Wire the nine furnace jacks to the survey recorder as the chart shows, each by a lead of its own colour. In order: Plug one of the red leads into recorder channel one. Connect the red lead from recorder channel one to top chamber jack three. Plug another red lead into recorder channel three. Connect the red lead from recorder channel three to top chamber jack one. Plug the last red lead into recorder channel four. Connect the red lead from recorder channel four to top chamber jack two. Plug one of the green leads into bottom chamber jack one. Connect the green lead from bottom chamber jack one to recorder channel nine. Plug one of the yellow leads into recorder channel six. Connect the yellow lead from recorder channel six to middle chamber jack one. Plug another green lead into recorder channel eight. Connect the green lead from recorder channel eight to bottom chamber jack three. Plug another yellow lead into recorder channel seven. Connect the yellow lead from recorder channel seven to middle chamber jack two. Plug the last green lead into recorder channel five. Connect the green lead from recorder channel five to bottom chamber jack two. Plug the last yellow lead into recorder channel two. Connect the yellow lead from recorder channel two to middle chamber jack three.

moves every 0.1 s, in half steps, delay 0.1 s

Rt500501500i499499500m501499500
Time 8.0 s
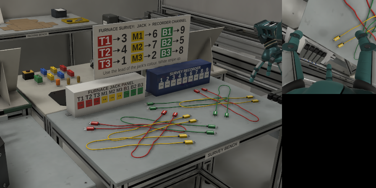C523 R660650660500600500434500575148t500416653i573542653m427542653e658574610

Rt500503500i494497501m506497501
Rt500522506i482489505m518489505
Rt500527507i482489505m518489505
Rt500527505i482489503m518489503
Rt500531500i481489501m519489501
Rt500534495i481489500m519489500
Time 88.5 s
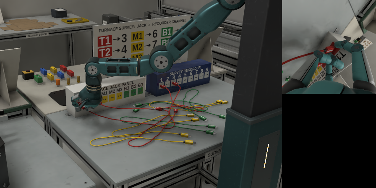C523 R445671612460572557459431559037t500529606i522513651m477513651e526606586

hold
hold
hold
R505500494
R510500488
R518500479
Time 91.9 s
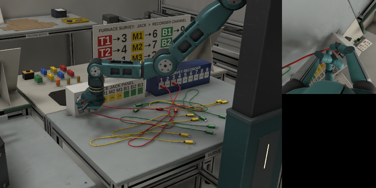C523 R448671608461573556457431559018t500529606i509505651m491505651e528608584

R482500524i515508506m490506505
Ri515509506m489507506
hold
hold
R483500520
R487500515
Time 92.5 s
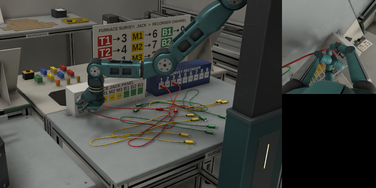C523 R448671608461573556457431559018t500529603i510506651m491505651e528608584

R495494503
R505486494
R525474487500504503500i500500501m498501500
R547464485500508503500t500499500m499500499
R577464490500514506500m503498498
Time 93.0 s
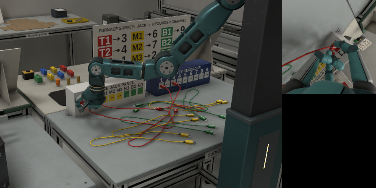C523 R451667606461572557460431560028t500529604i518510655m485509654e535613582

R597466504502520507500m502499499
R612474520502526507500t500500501
R618480531503530505500t500501501
R623488538503532505500t500501501
R625490539502532504500t500501502
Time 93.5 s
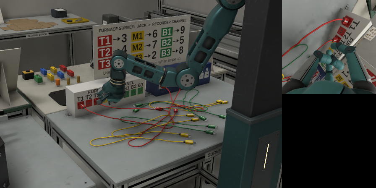C523 R474660608467570564474429565022t500529604i512507653m488507652e553623582

R625494539502532501500
R624498537503532500500
R623506538501532498500
R622512537500532497500t500499498
R620516538498530496500
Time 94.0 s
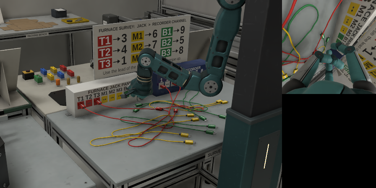C523 R510659619487569571495428569022t500530606i512507653m488507652e581629582

R619520537498530496500
R617524536498530493500
R611528533498530493500
R591534529497524495500t500501501
R568538522495518496500
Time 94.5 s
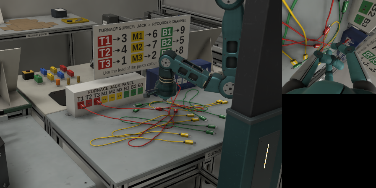C523 R540666629508571570511430570022t500529604i512507653m488507652e598627576

R539534513498510496500t500501502
R517526504t500500501
R504514501
R500506500500500500500t500499498
hold
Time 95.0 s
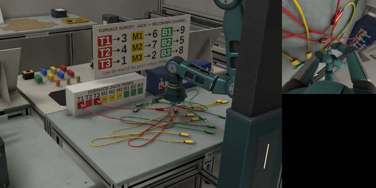C523 R547672631514572568513430570022t500530606i512507653m488507652e600627573

hold
Ri508505499m491505500
hold
Rt500500501i508505500m492505500
Rt500501502
hold
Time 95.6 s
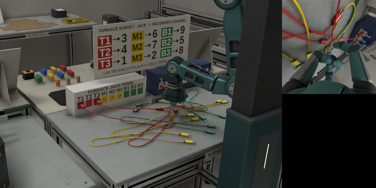C523 R547672631514572568513430570034t500529605i520512652m479512652e600627573

hold
hold
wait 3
R500508500
R502518501500502500500
R503532500
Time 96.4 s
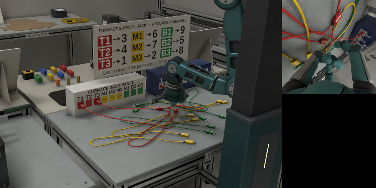C523 R547673631514572568514430570037t500530606i521512652m478513652e600627573

R503540500499504502500
R503538500
R500532500
R500522500
R500512500
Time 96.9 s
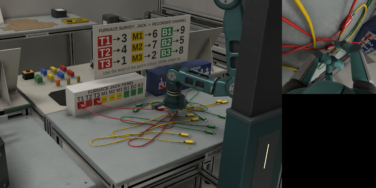C523 R548681631515572568515431570037t500530606i522512652m478513652e600627573

R500506500
R498504499500500500500
hold
R500500500
Ri492495500m508495501
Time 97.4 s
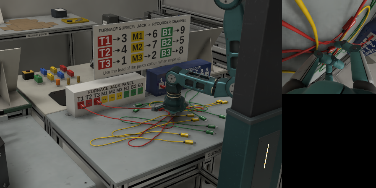C523 R548683631515572568516430570037t500530606i522513652m478513652e600627573

Ri486492494m515491493
Ri484491492m516491492
Ri484491491m516491491
Ri485491491m515491490
hold
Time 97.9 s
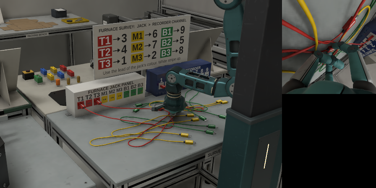C523 R548683631515572568516431570026t500530606i516509651m487508650e600627573

hold
Rm514492491
Ri484491491m514492492
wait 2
R500496500
R500492500
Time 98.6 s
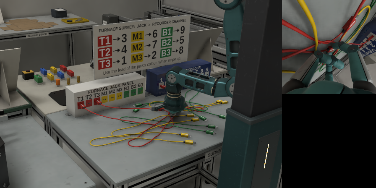C523 R548683631515572568516431570026t500530606i516509651m487507649e600627573

R500480500
R500468500
R500454500
R500446500
R500452500
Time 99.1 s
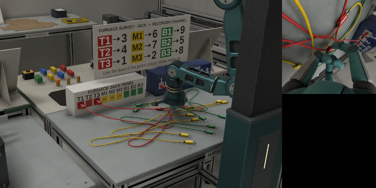C523 R548674631515572568516431570025t500530606i516509651m487507649e600627573

R500466500
R500482500
hold
hold
hold
hold
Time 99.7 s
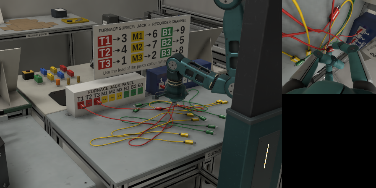C523 R548669631515572568516431570025t500530606i516509651m487507649e599627573

R502494515500494500500
R507488532500486500500
R516480561500472500500
R524474585498460499500
R536472605498452499500
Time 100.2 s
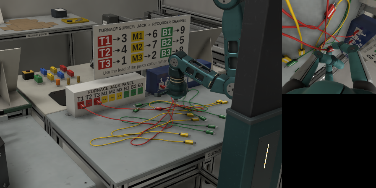C523 R550666640505572569506431572025t500530606i516509651m487507649e595627570

R546476614500448500500
R562488615500444500500
R573500608501444498500
R576510598503448500500
R570518587503454500500
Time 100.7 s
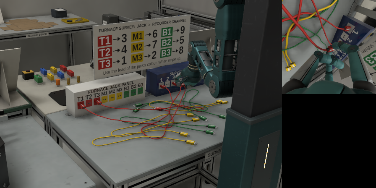C523 R563663667473573563472431567025t500530606i516509651m487507649e584629582

R544526578503468500500
R513528567503480497500
R488526556
R476520546501496498500
R478514531500500500500
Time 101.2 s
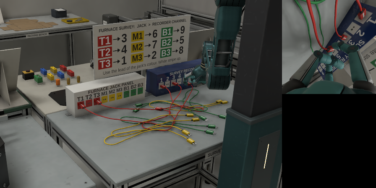C523 R569669684460572557458430559025t500530606i516509651m487507649e584627598

R486506519
R493502508
hold
hold
hold
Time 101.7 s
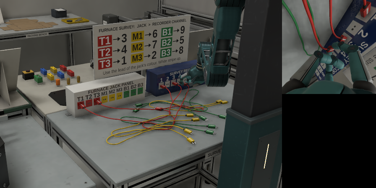C523 R566671688460572557459430559025t500530606i516509651m487507649e583627600

hold
hold
hold
hold
R498500506
